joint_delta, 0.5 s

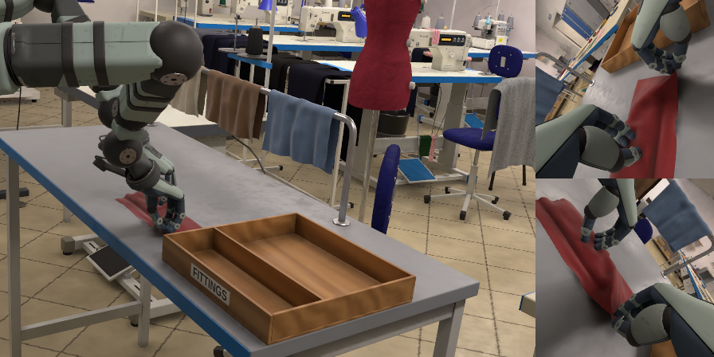R joints 102 33 49 123 45 47 -18, 453 -141 845, 3 0 -100, 100 9 3, 0, tips 13 38 102, 18 47 105, 3 45 104, -11 43 102. L joints 109 6 39 99 16 16 -40, 504 -16 852, -1 0 -100, -78 63 1, 11, tips 13 -28 105, 18 -51 105, 3 -51 105, -10 -52 102. Torso joints 748. Base. Camera -175 -1245 1354, 59 75 -30, 80 -60 9

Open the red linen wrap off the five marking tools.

R494499497497493505495500t501504498i500495498m500500500r500501500 L498500499498499499499502t500500500i500500500m501498502r500499500 B500500500
